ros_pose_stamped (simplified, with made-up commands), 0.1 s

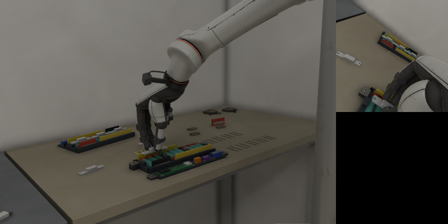R 385 463 866, 1 1 -100, 76 65 2, 11, tips 21 49 177, 34 81 178, 9 81 178, -14 57 87, -30 57 78. Base. Camera -518 355 1149, 98 7 -21, 7 -100 -3
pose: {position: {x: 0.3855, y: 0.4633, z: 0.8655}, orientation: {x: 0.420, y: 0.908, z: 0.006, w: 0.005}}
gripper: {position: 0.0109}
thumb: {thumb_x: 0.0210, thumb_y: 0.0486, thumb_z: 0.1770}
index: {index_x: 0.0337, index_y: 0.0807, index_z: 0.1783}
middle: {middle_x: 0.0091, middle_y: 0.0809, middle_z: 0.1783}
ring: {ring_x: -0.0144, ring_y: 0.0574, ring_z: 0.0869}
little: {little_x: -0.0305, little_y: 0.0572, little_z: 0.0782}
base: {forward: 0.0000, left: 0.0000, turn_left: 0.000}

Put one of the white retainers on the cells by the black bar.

pose: {position: {x: 0.3783, y: 0.4647, z: 0.8587}, orientation: {x: 0.413, y: 0.911, z: 0.004, w: -0.001}}
gripper: {position: 0.0000}
thumb: {thumb_x: 0.0218, thumb_y: 0.0551, thumb_z: 0.1755}
index: {index_x: 0.0330, index_y: 0.0773, index_z: 0.1773}
middle: {middle_x: 0.0089, middle_y: 0.0779, middle_z: 0.1772}
ring: {ring_x: -0.0147, ring_y: 0.0578, ring_z: 0.0866}
little: {little_x: -0.0294, little_y: 0.0568, little_z: 0.0788}
base: {forward: 0.0001, left: 0.0001, turn_left: 0.000}
